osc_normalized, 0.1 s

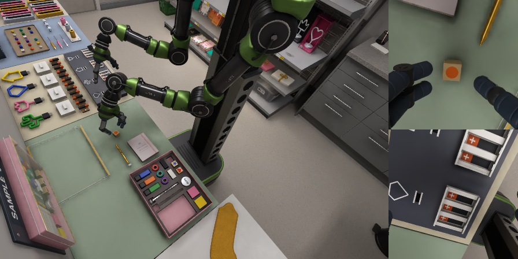R 422 -361 958, 0 0 -100, -87 -50 0, 126, tips 0 -75 146, 12 74 147, -12 74 147. L 504 -42 913, -3 9 -100, 95 32 0, 43, tips 0 31 145, 12 -30 147, -12 -30 147. Base. Camera 612 554 1730, -43 -41 -80, -83 54 16

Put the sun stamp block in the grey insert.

[0.000, 0.000, 0.000, 0.000, 0.000, 0.000, -1.00, 0.000, 0.000, 0.000, 0.000, 0.000, 0.000, 0.000, 0.000, 0.000, 0.000, 0.000, 0.000, 0.000, 0.000, 0.000, 0.31, 0.000, 0.000, 0.000, 0.000, 0.000, 0.000, 0.000, 0.000, 0.000, 0.000, 0.000, 0.000]
